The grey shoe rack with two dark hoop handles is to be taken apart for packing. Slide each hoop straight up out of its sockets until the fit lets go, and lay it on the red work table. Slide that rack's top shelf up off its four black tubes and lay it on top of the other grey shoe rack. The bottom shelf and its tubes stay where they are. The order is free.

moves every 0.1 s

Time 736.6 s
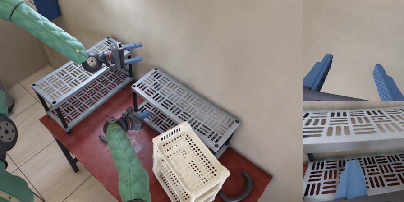C552 R497755436572531562568481430000e487683291 L489684467595500531500600500066e329621477

R498498499
hold
hold
hold
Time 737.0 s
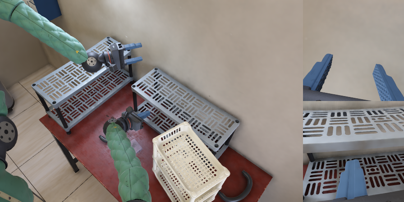C552 R496755436572531562569481430000e487683292 L488684467595500531500600500066e328622477

R499498500
hold
L499498499
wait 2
R499499499 L499499498
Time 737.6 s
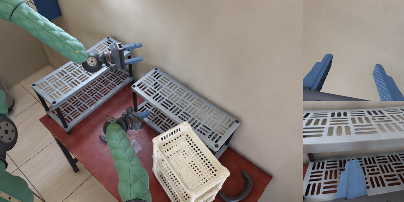C552 R496755436572531562569481430000e487683292 L489684467595500531500600500066e329622477

R499504499e499509504 L499503498e506509504
R499510499e499515504 L499509499e506516504
R499517499e499522504 L499516499e505523504
R499522499e499527504 L499522499e506528506
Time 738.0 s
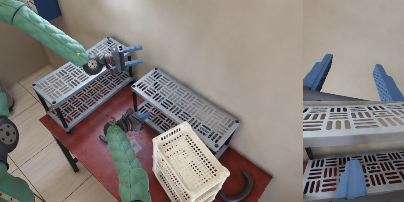C552 R496759436572531562569481430000e487687292 L489688467595500531500600500066e329626477

R499527499e499531505 L498527499e507532508
R499524499e499529504 L498524499e506531507
R499520499e499525504 L499519498e505528505
R499521498e499526504 L499520498e506529505
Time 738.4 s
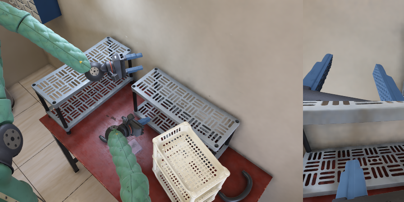C552 R496770436572531562569481430000e487697292 L489699467595500531500600500066e329636477

R499521498e499527504 L499520498e506528505
R499520499e499526504 L499520499e505527505
R499519499e499526504 L499520499e505527505
R499519499e499525504 L499519499e505527505
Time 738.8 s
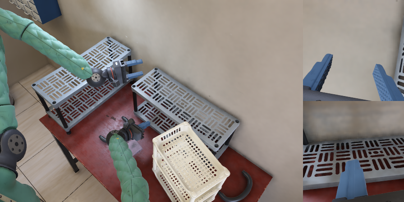C552 R496780436572531562569481430000e487706292 L489709467595500531500600500066e330645478

R499518499e499524504 L499518498e505526504
R499520499e499526504 L498519498e505527504
R499520499e499526504 L498519499e505527504
R499520499e499526504 L499519499e505527504
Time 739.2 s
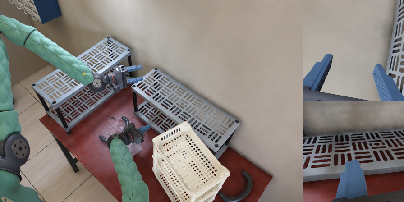C552 R496788436572531562569481430000e487715292 L488717467595500531500600500066e329654477

R499517499e499524503 L499517499e504525503
R499512499e499520503 L499512499e503521501
R499505499e499512503 L499504499
hold
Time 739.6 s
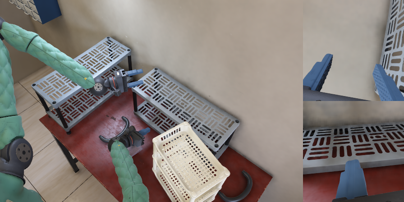C552 R496794436572531562569481430000e487722292 L489723467595500531500600500066e329661476

hold
hold
L499500499
L499499498
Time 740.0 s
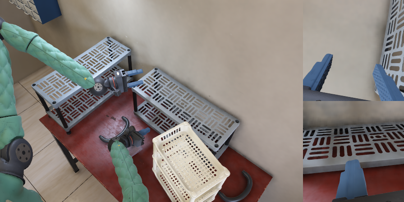C552 R496794436572531562569481430000e487722292 L489723467595500531500600500066e329660477

R506500503501503500500 L504500487
R516502509504508499500 L512501472500501500500
R525505516506513499500e494540521 L520503459e541509513
R530507519507515500500e492554523 L524504452500501500500e550509513
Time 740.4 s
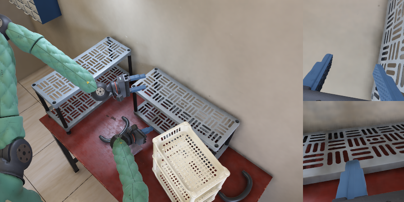C552 R502795440578528556561483423000e485729296 L493724458595500530500600500066e337661479

R528507517507514500500e490547523 L524505449500502500500
R521506513506511499500e488535523 L522504453e547525518
R514505510504509499500e489534518 L519505457500502499500e547527517
R508506506503505500500e492534510 L516509463e545529516
